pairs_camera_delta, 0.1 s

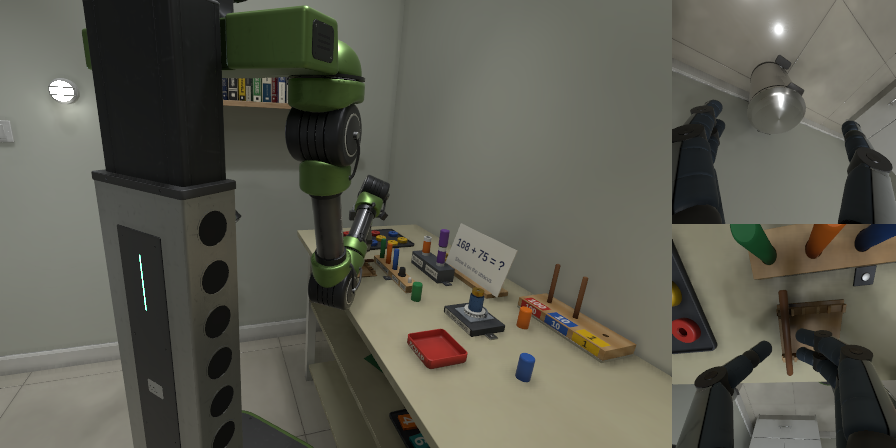R 80 79 1230, -7 93 37, 28 37 -88, 26, tips 0 -22 145, 12 21 146, -12 21 146. L -577 164 1550, -34 90 27, -66 -2 -75, 126, tips 0 75 145, 12 -74 147, -12 -74 147. Base. Camera 1292, 5 -95 -30

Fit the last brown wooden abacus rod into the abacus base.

R: position x=+0 y=+11 z=+3 rotation rx=-0.6 ry=+0.0 rz=-0.1 grip=-6 thumb thumb_x=+0 thumb_y=+4 thumb_z=-1 index index_x=+0 index_y=-4 index_z=+0 middle middle_x=+0 middle_y=-3 middle_z=+0 | L: position x=+0 y=+0 z=+0
